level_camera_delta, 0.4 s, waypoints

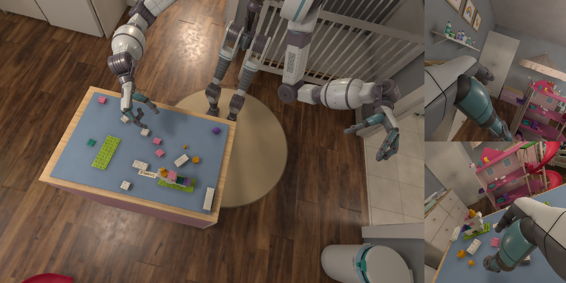R -182 867 469, 74 55 -39, -49 5 -87, 41, tips 22 15 153, 22 98 155, 8 54 93. L 647 699 323, -73 43 -53, -36 41 84, 119, tips 21 13 152, 30 -130 154, 6 -130 154. Base. Camera 1022, 10 91 39, 99 -11 0

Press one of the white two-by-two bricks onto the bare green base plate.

R424582507501479515493t499506500i499496500m500500499 L500500500 B500500500
